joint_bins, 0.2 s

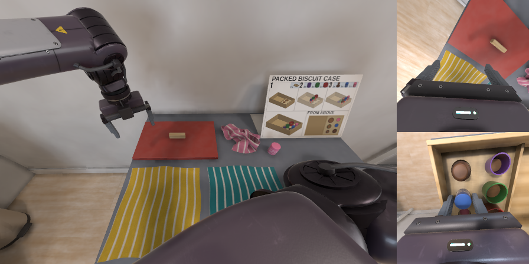R joints 55 143 -105 81 -62 30 -121, -129 -683 58, -9 5 -99, 48 88 0, 47. L joints 126 2 -114 76 -78 40 160, 512 -10 198, 0 0 -100, 0 -100 0, 110. Torso joints 626. Base. Head -30 48. Camera 121 -43 535, 58 -33 -75, -50 -87 0

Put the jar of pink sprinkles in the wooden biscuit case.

123 130 133 129 125 132 127 108 128 128 128 128 128 128 128 255 128 128 128 128 128 128
